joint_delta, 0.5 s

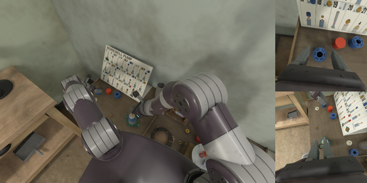R joints -49 20 39 104 130 23 21, 292 185 252, 10 58 -81, 99 -17 0, 18. L joints 61 82 22 40 57 43 59, 426 585 54, 56 -16 -81, -26 -97 1, 70. Torso joints 817. Base. Head 24 56. Camera 6 32 921, 51 23 -83, 41 -91 0

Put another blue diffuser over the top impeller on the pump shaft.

R494569471440473487535496 L500566468457493505510500 B500500500
